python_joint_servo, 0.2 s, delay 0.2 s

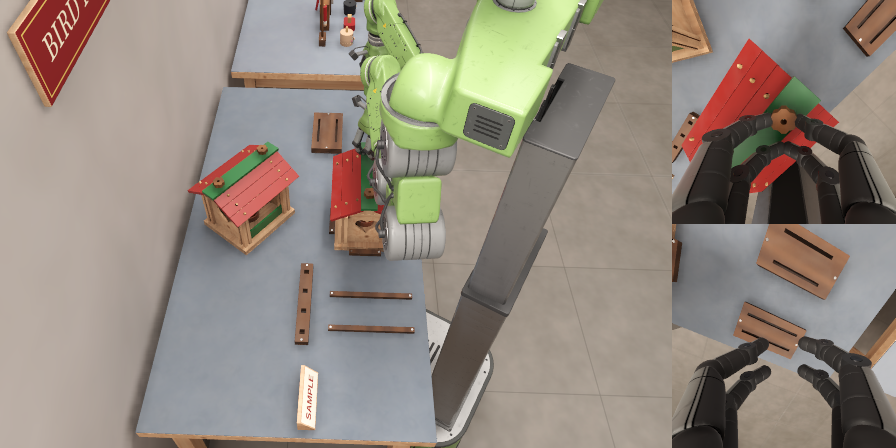R joints 30 6 38 69 119 148 123, 476 -426 200, 0 0 -100, 84 -55 0, 32, tips 18 -24 146, 18 24 146, -18 24 147, -18 -24 146. L joints -54 -25 89 42 50 -134 172, 315 -127 229, -1 0 -100, -36 -93 0, 19, tips 18 17 146, 18 -18 145, -18 -4 145, -18 5 145. Torso joints 844. Base. Camera -148 843 1254, 32 -54 -78, -85 -52 1
right.servo_j([0.522, 0.102, 0.667, 1.200, 2.084, 2.588, 2.146])
right.gripper.move(0.032)
right.move_thumb(0.018, -0.024, 0.146)
right.move_index(0.018, 0.024, 0.146)
right.move_middle(-0.018, 0.024, 0.147)
right.move_ring(-0.018, -0.024, 0.146)
left.servo_j([-0.946, -0.433, 1.545, 0.725, 0.867, -2.335, 3.010])
left.gripper.move(0.019)
left.move_thumb(0.018, 0.017, 0.146)
left.move_index(0.018, -0.018, 0.145)
left.move_middle(-0.018, -0.004, 0.145)
left.move_ring(-0.018, 0.005, 0.145)
torso.move(0.844)
base.move(0.000, 0.000, 0.000)

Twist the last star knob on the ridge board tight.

right.move_thumb(0.018, -0.024, 0.147)
right.move_middle(-0.018, 0.024, 0.146)
right.move_ring(-0.018, -0.023, 0.146)
left.servo_j([-0.932, -0.434, 1.511, 0.779, 0.889, -2.368, 2.705])
left.gripper.move(0.005)
left.move_thumb(0.018, -0.007, 0.135)
left.move_index(0.018, 0.015, 0.128)
left.move_middle(-0.018, 0.028, 0.123)
left.move_ring(-0.018, -0.027, 0.123)
